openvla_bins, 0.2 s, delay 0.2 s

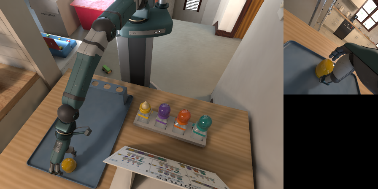R -315 291 728, 1 70 72, -47 64 -61, 66, tips 15 6 125, 21 87 125, 4 87 125. Base. Camera 812, 2 -60 -80

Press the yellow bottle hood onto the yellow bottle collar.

128 129 129 128 128 128 135 128 131 128 128 125 128 128 125 128 128 128 128
